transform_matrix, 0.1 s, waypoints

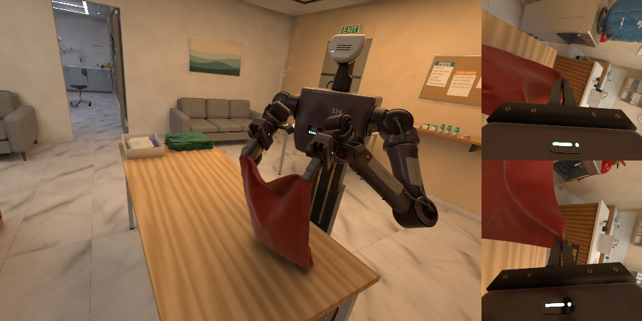R 482 -113 1167, 79 0 -62, 62 0 79, 4. L 483 105 1167, 78 0 -62, 62 -1 78, 4. Base. Camera 1056 315 1423, -74 -57 -36, -64 76 11
right matrix: 0.003 0.616 0.788 0.482 1.000 -0.002 -0.002 -0.113 0.000 0.788 -0.616 1.167; gripper: 0.004
left matrix: 0.008 0.620 0.785 0.483 1.000 -0.007 -0.004 0.105 0.003 0.785 -0.620 1.167; gripper: 0.004
base: 0.000 0.000 0.000

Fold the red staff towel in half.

right matrix: 0.002 0.612 0.791 0.482 1.000 -0.001 -0.002 -0.113 0.000 0.791 -0.612 1.186; gripper: 0.001
left matrix: 0.007 0.617 0.787 0.483 1.000 -0.007 -0.004 0.105 0.003 0.787 -0.617 1.186; gripper: 0.001
